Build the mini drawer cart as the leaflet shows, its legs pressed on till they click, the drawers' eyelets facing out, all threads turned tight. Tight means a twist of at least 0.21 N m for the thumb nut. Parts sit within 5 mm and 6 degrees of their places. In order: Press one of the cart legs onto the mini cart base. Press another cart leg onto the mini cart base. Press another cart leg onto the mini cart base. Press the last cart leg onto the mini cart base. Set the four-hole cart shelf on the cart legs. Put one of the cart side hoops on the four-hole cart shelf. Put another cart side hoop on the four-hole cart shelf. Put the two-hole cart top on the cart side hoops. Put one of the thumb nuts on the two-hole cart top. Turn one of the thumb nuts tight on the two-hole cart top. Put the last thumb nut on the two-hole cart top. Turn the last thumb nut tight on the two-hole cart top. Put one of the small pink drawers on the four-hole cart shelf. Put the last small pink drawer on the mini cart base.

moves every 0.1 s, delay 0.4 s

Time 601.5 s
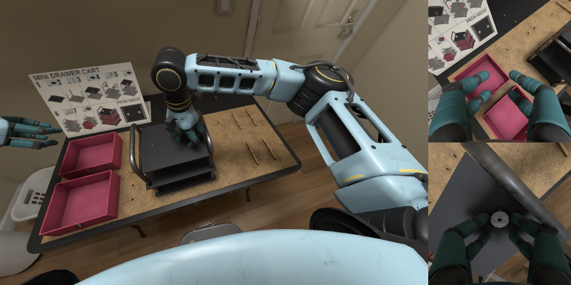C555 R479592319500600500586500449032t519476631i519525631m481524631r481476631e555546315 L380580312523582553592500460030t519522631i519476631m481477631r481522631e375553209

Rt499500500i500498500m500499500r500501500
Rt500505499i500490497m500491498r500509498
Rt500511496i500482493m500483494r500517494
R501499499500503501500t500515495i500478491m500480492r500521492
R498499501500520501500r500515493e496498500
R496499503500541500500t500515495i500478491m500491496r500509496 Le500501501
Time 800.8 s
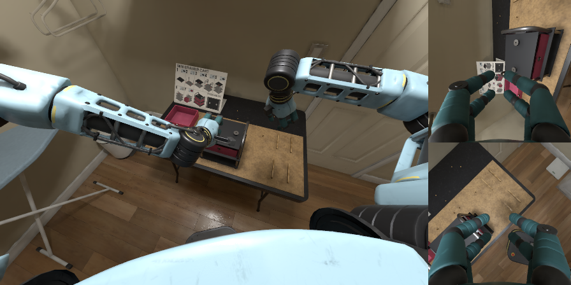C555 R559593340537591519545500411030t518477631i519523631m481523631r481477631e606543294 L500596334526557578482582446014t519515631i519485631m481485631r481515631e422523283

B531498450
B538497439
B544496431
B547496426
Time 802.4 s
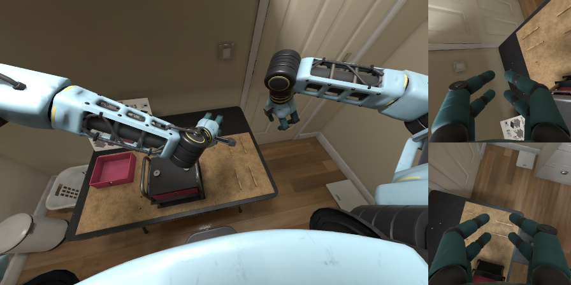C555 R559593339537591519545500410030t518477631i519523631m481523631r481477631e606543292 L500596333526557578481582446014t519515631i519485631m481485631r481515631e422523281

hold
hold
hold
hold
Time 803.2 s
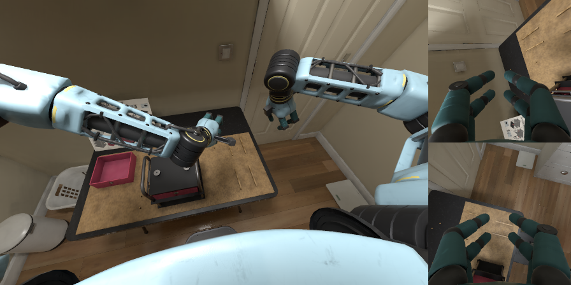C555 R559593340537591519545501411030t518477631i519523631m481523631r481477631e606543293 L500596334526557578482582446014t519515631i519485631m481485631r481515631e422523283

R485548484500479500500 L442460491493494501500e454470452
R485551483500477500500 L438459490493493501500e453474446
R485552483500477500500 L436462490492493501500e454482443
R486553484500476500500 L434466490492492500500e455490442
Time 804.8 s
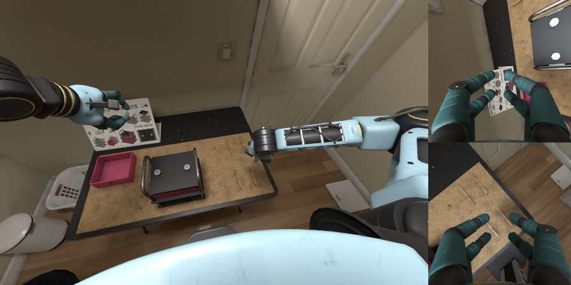C555 R548634329520591537588500453030t518477631i519523631m481523631r481477631e607556294 L426571324507579561499561421014t519515631i519485631m481485631r481515631e376533230

L438537491492493502500
L446548492493494501500
L456558492494495501500
L465564493495496501500
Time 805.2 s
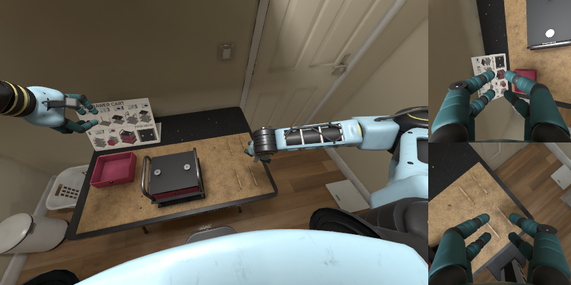C555 R548634329520591537588500453030t518477631i519523631m481523631r481477631e607556294 L404574321502585553505553415014t519515631i519485631m481485631r481515631e374542222

L471568494496496501500
L475570495497497501500
L476571495497497501500
L477571495497497501500
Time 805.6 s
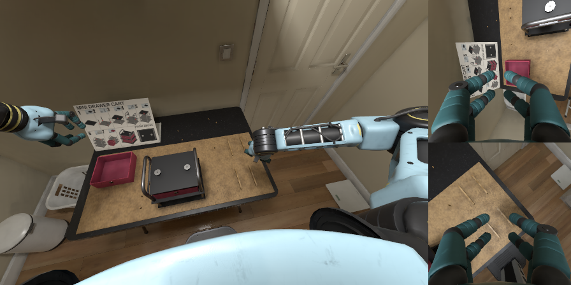C555 R548634329520591537588500453030t518477631i519523631m481523631r481477631e607556294 L388591319499588547510547412014t519515631i519485631m481485631r481515631e373548218

Re499500500 L477571495497497501500e499505514
L477571495498497501500
L477571495498498501500
Re499500500 L477571495498498501500e501509527
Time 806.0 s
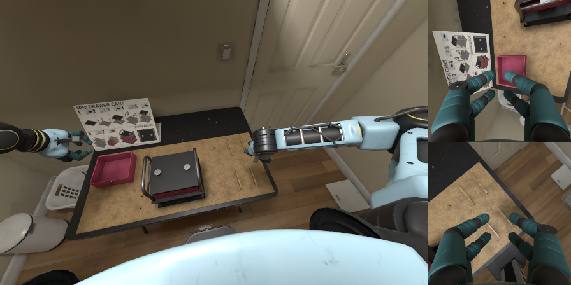C555 R548634329520591537588500453030t518477631i519523631m481523631r481477631e607556294 L380613318497590544513544411014t519515631i519485631m481485631r481515631e373550218

L477571495497498501500e503511533
L477571495497497501500e505518534
L478571495497497501500e507524536
L478571495498497501500e510529537
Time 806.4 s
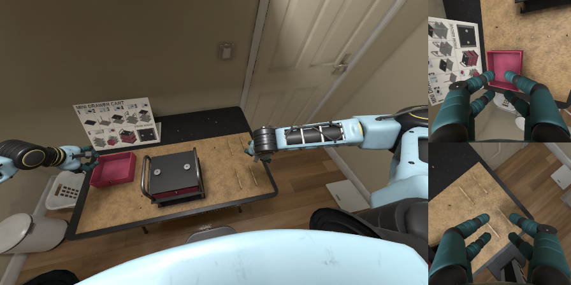C555 R548634329520591537588500453030t518477631i519523631m481523631r481477631e607555294 L373634317496591541515541410014t519515631i519485631m481485631r481515631e373551225

L479570495498498501500
L479565496498498501500
L483555496498498501500
L486542497499498501500
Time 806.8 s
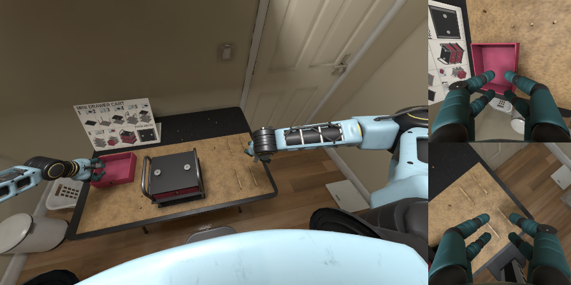C555 R548635329520591537588500453030t518477631i519523631m481523631r481477631e607556294 L366657316494592538517538409014t519515631i519485631m481485631r481515631e375558236

L492526497
L496514498
hold
hold
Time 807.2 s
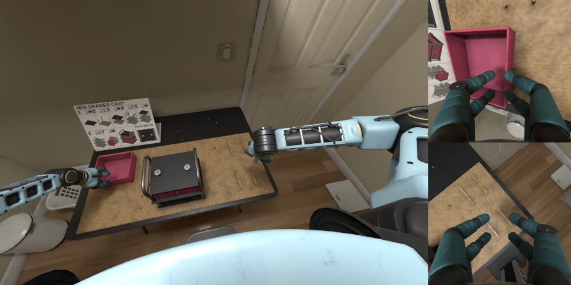C555 R548635329520591537588500453030t518477631i519523631m481523631r481477631e607556294 L360676315494593535519536409014t519515631i519485631m481485631r481515631e380569245

hold
hold
hold
hold
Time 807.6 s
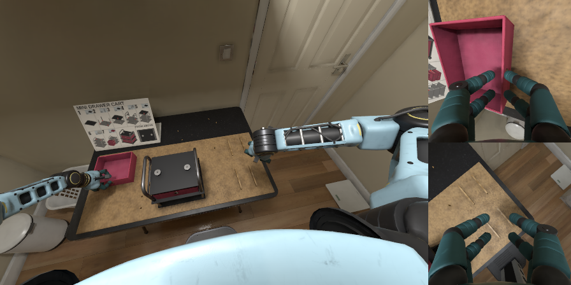C555 R548635329520591537588500453030t518477631i519523631m481523631r481477631e607556294 L359680315493593535519536409014t519515631i519485631m481485631r481515631e381572246

R502500499 L502498499
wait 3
L501499499
hold
hold
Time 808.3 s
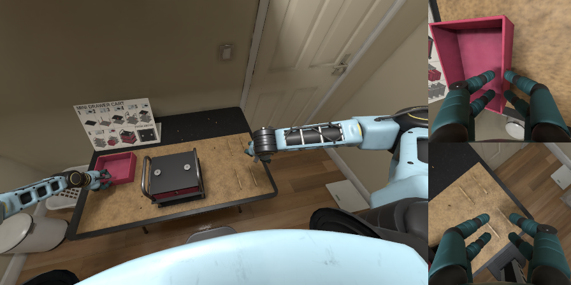C555 R549635329520591537588500453030t518477631i519523631m481523631r481477631e607556294 L359679314493593535519536409014t519515631i519485631m481485631r481515631e381572246

L503506500
L504513501
L504518502499500500500
L503519501
L502517500
L501514499
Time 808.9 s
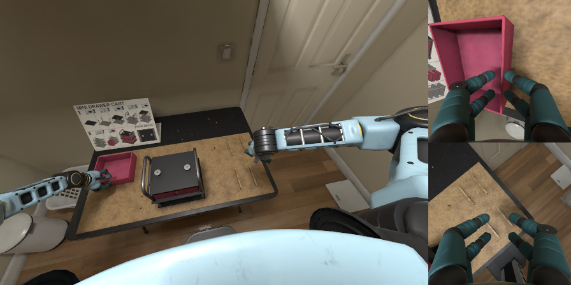C555 R549635329520591537588500453030t518477631i519523631m481523631r481477631e607556294 L359681315493593535519536409014t519515631i519485631m481485631r481515631e382573247

L501509499
hold
hold
L501500499
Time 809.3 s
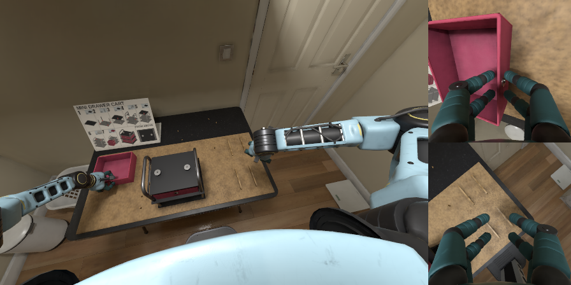C555 R549635329520591537588500453030t518477631i519523631m481523631r481477631e607556294 L360687315493594534519535408014t519515631i519485631m481485631r481515631e385579249

hold
hold
Lt500495501i500506500m500506500r500496501
Lt500495501
Lt500495500m500506500r500496500
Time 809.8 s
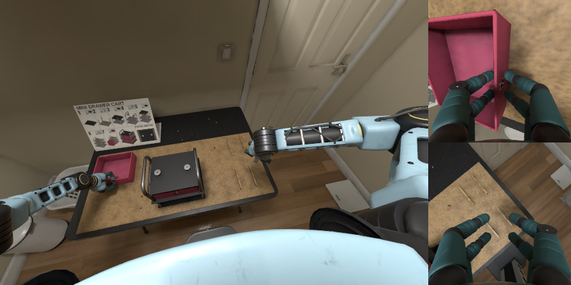C555 R549635329520591537588500453030t518477631i519523631m481523631r481477631e607556294 L360688315493594534519535408014t519515631i519485631m481485631r481515631e386580249

Lt500493500i500506500m500506500r500494500
Li500506500m500504500r500494500
Lt500499499i500501499m500501499
Lt500496498i500504498m500504498r500498499
Lt500490495i500514493m500514493r500489494
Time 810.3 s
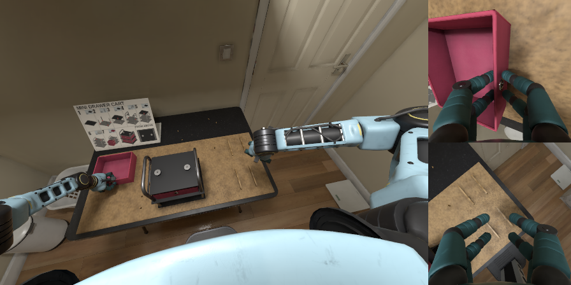C555 R549635329520591537588500453030t518477631i519523631m481523631r481477631e607556294 L360688315493594534519535408004t519510632i519490632m481490632r481512631e386580249

Lt500484493i500523488m500523488r500481489
Lt500481490i500528484m500528484r500475485
L501495499r500477486
L501489499
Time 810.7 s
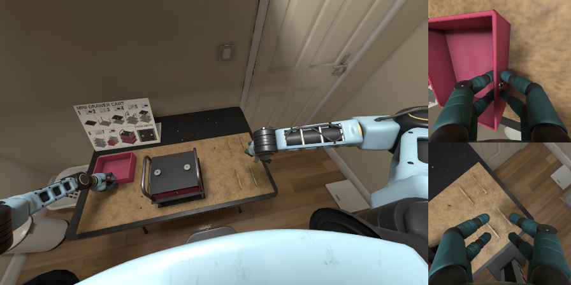C555 R549635329520591537588500453030t518477631i519523631m481523631r481477631e607556294 L360688315493594534519535408001t519508632i519491632m481491632r481508631e386580249

L501478499r500477486
L501466499e483468493
L501455495e479458487
L504449487e477454476
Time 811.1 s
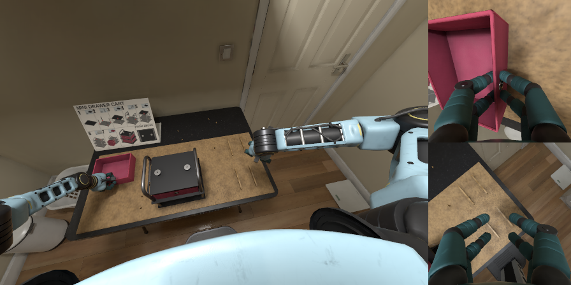C555 R549635329520591537588500453030t518477631i519523631m481523631r481477631e607556294 L360687315493594534519535408000t519506631i519492631m481493631r481507630e386579249

L508453473e477463460
L514465456
L518479442
L521489434
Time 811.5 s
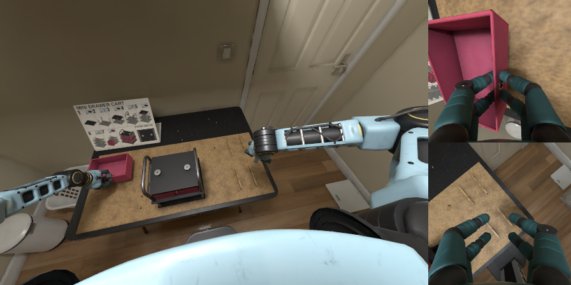C555 R549635329521591537588499453030t518477631i519523631m481523631r481477631e607556294 L360676314492594534519535408000t519506631i519492631m481493631r481507630e380568245

L523495430
L523497429
L523498429
L524499429499500499500
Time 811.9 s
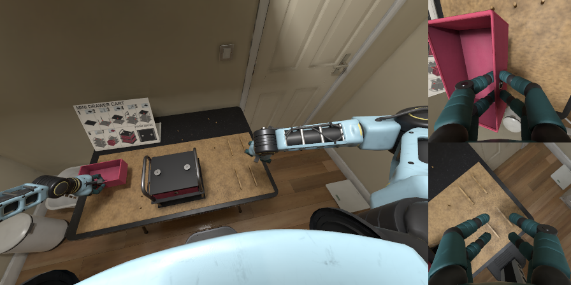C555 R549634329521591537588500453030t518477631i519523631m481523631r481477631e607556294 L364667299492594534519535408000t519506631i519492631m481493631r481507630e374559228

L526500430
L528500431
L533501432e511484464
L538502435e510485471
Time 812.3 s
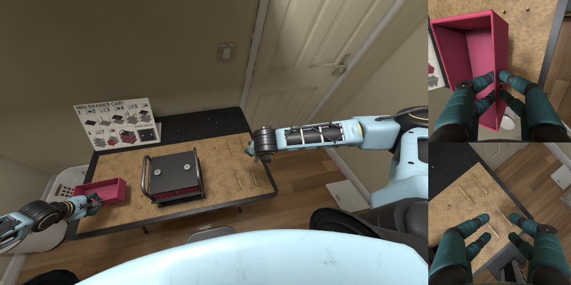C555 R549634330521591537588500453030t518477631i519523631m481523631r481477631e607556294 L371666277492594534519535408000t519506631i519493631m481494631r481507630e374555211

L545503440499501500500t500484492i500526484m500524486e508489478
L551504446e506494485
L556504454e502500495
L561505460500500499500e496506509
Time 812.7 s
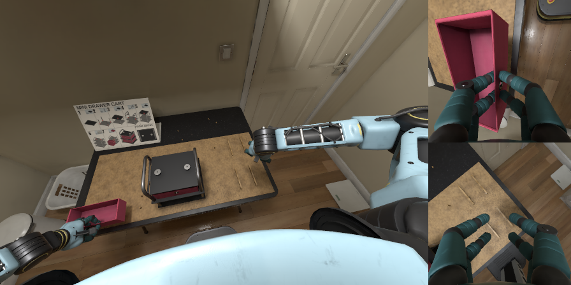C555 R549634330521591537588500453030t518477631i519523631m481523631r481477631e607556294 L380667256492594533520534408000t519506631i519493631m481494631r481507630e378550199

L565505468e490515528
L568505476
L570506484e489540556
L572507490e495553557
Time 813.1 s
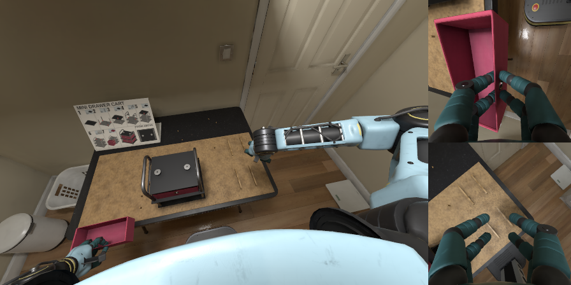C555 R549634330520591537588500453030t518477631i519523631m481523631r481477631e607556295 L397669241492594532519533407000t519506631i519493631m481494631r481507630e379549196

L574508494500500499500e505563550
L577508497e516570538
L577508498e525572529
L576507498e533571526
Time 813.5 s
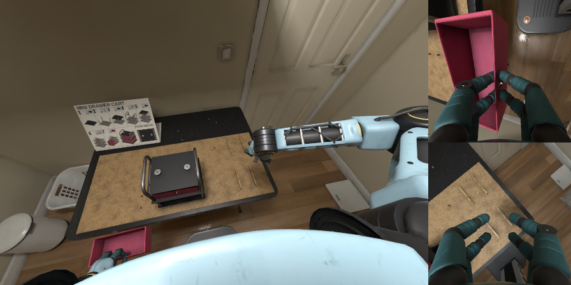C555 R549635330520591537588500453030t518477631i519523631m481523631r481477631e607556294 L417671235492594532519533408000t519506631i519493631m481494631r481507630e375559212

L575507499
L574507500
L569509507499500500500
L559511516e546544520
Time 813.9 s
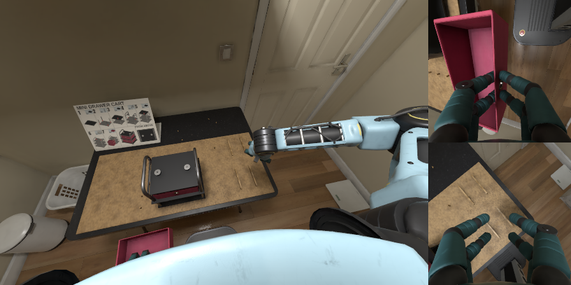C555 R549635330520591537588500453030t518477631i519523631m481523631r481477631e607556294 L441674234493594532519533407000t519506631i519493631m481494631r481507630e381581223

L543512524e535529520
L524511528500500499500e520514518
L510508524
L502504515
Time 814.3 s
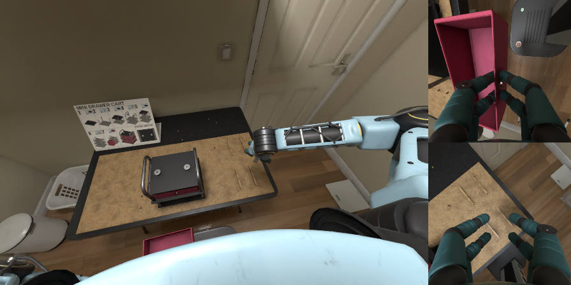C555 R548635330520591537588500453030t518477631i519523631m481523631r481477631e606556294 L463677236493595531519532407000t519506631i519493631m481494631r481507630e395600229

hold
hold
L500500500
hold
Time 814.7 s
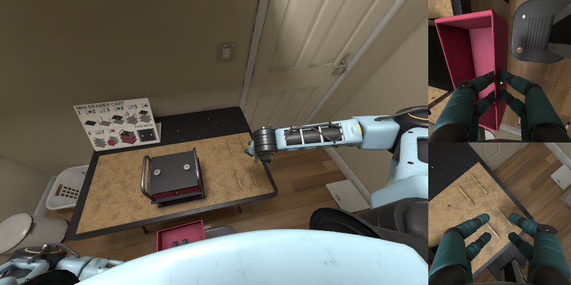C555 R548635330520591537588500453030t518477631i519523631m481523631r481477631e606556294 L469680244493595531520532407000t519506631i519493631m481494631r481507630e400604234

hold
L497503507501502500500
L495505514502503500500
L493505525
L492503532
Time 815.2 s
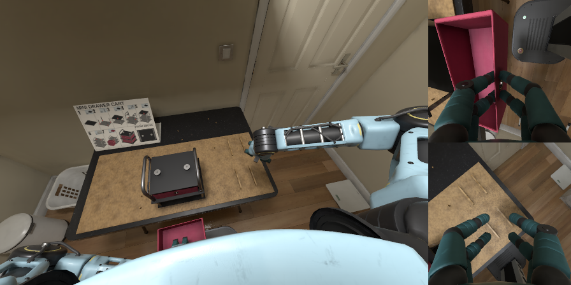C555 R548635330520591537588500453030t518477631i519523631m481523631r481477631e606556294 L469680245493595531520532407000t519506631i519493631m481494631r481507630e400604234

L492501538e495491516
L491500540e496491518
L491500541
L491499541
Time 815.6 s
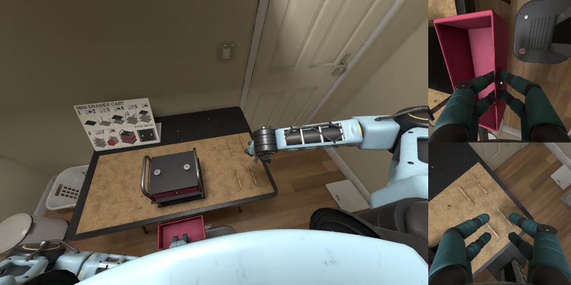C555 R549635330520591537588500453030t518477631i519523631m481523631r481477631e606556294 L467682250494595532517533407000t519506631i519493631m481494631r481507630e399602236

L491499541
L491499540501500500500
L492501539
L492502535e501493515
